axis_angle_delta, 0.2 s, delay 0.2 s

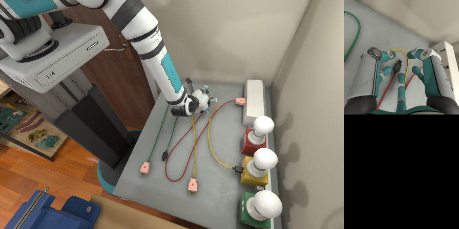R 553 314 60, 5 80 -60, 94 -25 -25, 54, tips 0 -35 147, 33 -11 146, 20 29 146, -21 28 146, -33 -10 147. Camera 743 -192 633, -40 48 -78, 86 48 -15

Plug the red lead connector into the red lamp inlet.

position: 0.6 0.8 -1.0; rotation: 0.59 -0.65 0.48 0.1; thumb: 0.0 0.0 0.0; index: 0.0 0.0 0.0; middle: 0.0 0.0 0.0; ring: 0.0 0.0 0.0; little: 0.0 0.0 0.0
